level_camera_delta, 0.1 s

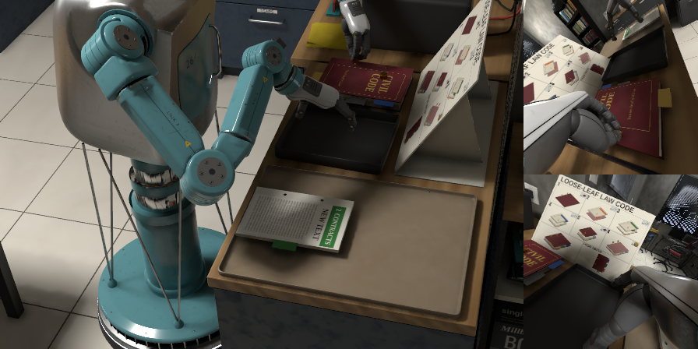R 82 1040 1469, 11 94 31, 94 0 -33, 96, tips 15 -12 123, 21 106 124, 4 106 125. L 177 1084 1806, -1 100 0, -43 -1 90, 3, tips 17 -40 122, 23 -56 124, 6 -59 124. Base. Camera 1143, -3 63 78, 100 5 0

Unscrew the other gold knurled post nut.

R500500500500500500500 L500501500500500500503t499504501i501498501m500500500 B500500500
